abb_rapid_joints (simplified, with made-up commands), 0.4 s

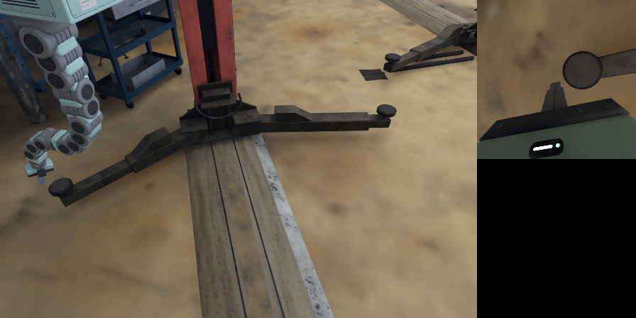R joints -10 1 0 21 1 -22 34, 571 91 310, 36 9 -93, -37 -90 -23, 0. Torso joints 24. Base. Camera -851 626 1434, 35 -65 -68, -90 -43 -5
MoveAbsJ [-9.9,0.9,-0.3,21.1,0.9,-21.8,34.1], v10, fine, tool0;
g_MoveTo 0.0;
Set_torso [23.6];
Set_base [0.0,0.0,0.0];

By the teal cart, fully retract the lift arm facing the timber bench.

MoveAbsJ [-9.8,0.9,-0.3,21.1,1.0,-21.8,34.0], v100, fine, tool0;
g_MoveTo 5.0;
Set_base [-4.5,26.6,1.0];
